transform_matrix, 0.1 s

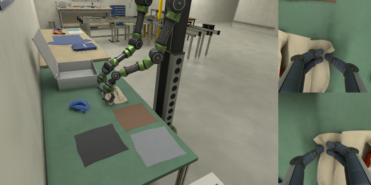R 526 -109 15, 0 0 -100, -100 0 0, 4, tips 0 -10 142, 12 12 144, -12 11 144. L 539 85 14, 1 -1 -100, 100 -1 1, 2, tips 0 9 142, 12 -11 144, -12 -10 144. Base. Camera 907 1238 817, -42 -75 -51, -88 47 4
right matrix: 0.002 -1.000 0.002 0.526 -1.000 -0.002 0.003 -0.109 -0.003 -0.002 -1.000 0.015; gripper: 0.004; thumb: 0.000 -0.010 0.142; index: 0.012 0.012 0.144; middle: -0.012 0.011 0.144
left matrix: 0.006 1.000 0.009 0.539 1.000 -0.006 -0.005 0.085 -0.005 0.009 -1.000 0.014; gripper: 0.002; thumb: 0.000 0.009 0.142; index: 0.012 -0.011 0.144; middle: -0.012 -0.010 0.144
base: 0.000 0.000 0.000

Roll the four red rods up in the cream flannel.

right matrix: 0.002 -1.000 0.004 0.524 -1.000 -0.002 0.003 -0.109 -0.003 -0.004 -1.000 0.014; gripper: 0.000; thumb: 0.000 -0.005 0.141; index: 0.012 0.007 0.143; middle: -0.012 0.007 0.143
left matrix: 0.007 1.000 0.010 0.536 1.000 -0.007 -0.006 0.084 -0.006 0.010 -1.000 0.014; gripper: 0.001; thumb: 0.000 0.004 0.140; index: 0.012 -0.007 0.143; middle: -0.012 -0.006 0.143
